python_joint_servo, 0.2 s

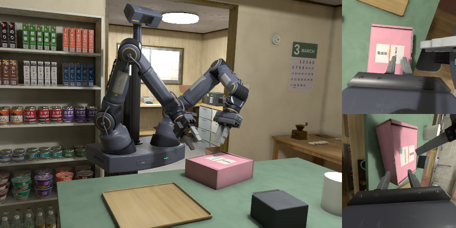R joints -38 35 17 126 -98 57 37, 415 26 120, 77 1 -64, 64 1 77, 49. L joints 14 35 34 89 -13 59 -69, 502 79 145, 1 -47 -88, -100 -1 -1, 18. Torso joints 513. Base. Camera 1290 -824 417, -77 62 -14, 63 78 4
right.servo_j([-0.668, 0.609, 0.290, 2.194, -1.718, 0.987, 0.650])
right.gripper.move(0.049)
left.servo_j([0.246, 0.603, 0.588, 1.556, -0.221, 1.029, -1.204])
left.gripper.move(0.018)
torso.move(0.513)
base.move(0.000, 0.000, 0.000)

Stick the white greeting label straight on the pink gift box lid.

right.servo_j([-0.638, 0.469, 0.308, 2.208, -1.615, 0.955, 0.501])
right.gripper.move(0.060)
left.servo_j([0.302, 0.566, 0.631, 1.502, -0.210, 1.129, -1.234])
left.gripper.move(0.058)
torso.move(0.514)
